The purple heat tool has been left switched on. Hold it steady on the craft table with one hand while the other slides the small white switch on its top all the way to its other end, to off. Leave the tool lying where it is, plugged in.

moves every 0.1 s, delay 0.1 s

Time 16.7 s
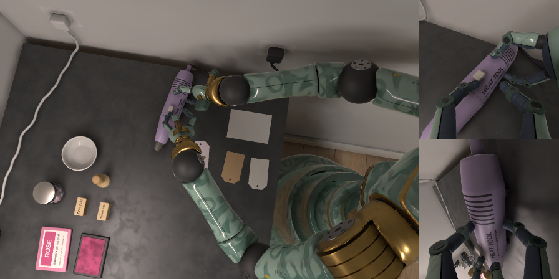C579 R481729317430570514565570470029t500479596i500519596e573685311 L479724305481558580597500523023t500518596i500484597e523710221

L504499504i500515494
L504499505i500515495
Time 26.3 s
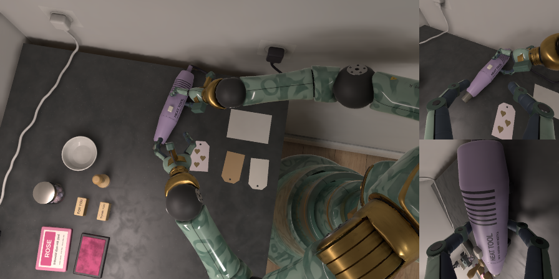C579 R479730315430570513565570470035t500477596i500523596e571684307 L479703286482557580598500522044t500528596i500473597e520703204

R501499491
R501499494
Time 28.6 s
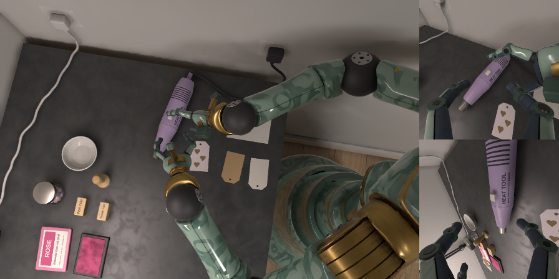C579 R482713298430570513565570470063t500463596i500537597e572680313 L479703286482557580598500522044t500528596i500473597e520703204

hold
hold
R501500500
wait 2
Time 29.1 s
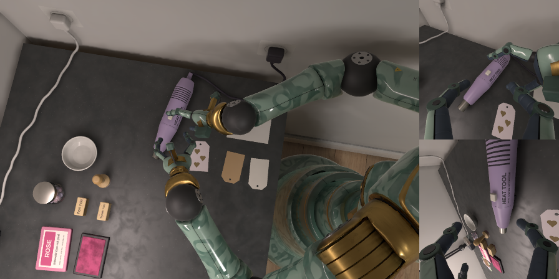C579 R482713298430570513565570470063t500463596i500537597e572680313 L479703286482557580598500522044t500528596i500473597e520703204

hold
hold
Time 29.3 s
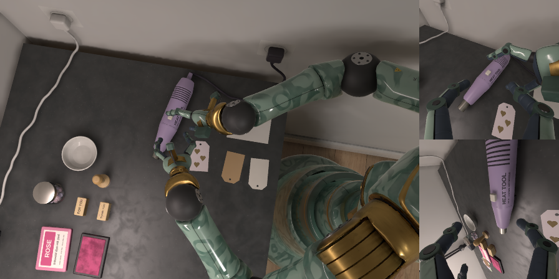C579 R482713298430570513565570470063t500463596i500537597e572680313 L479703286482557580598500522044t500528596i500473597e520703204

hold
hold
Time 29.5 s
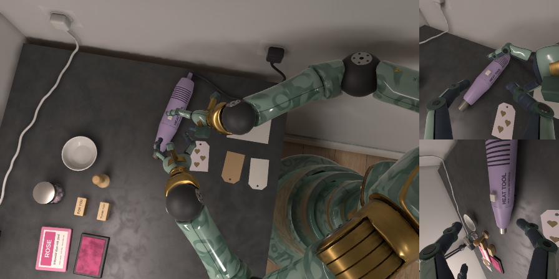C579 R482713298430570513565570470063t500463596i500537597e572680313 L479703286482557580598500522044t500528596i500473597e520703204

hold
hold
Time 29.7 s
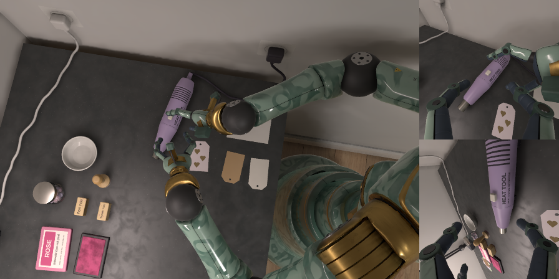C579 R482713298430570513565570470063t500463596i500537597e572680313 L479703286482557580598500522044t500528596i500473597e520703204

hold
hold
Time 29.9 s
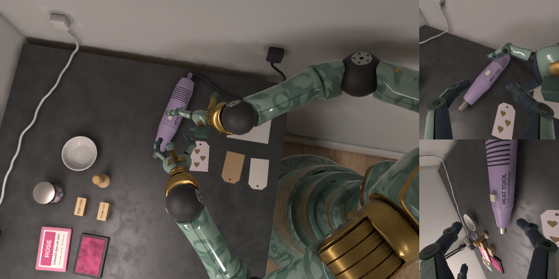C579 R482713298430570513565570470063t500463596i500537597e572680313 L479703286482557580598500522044t500528596i500473597e520703204

done
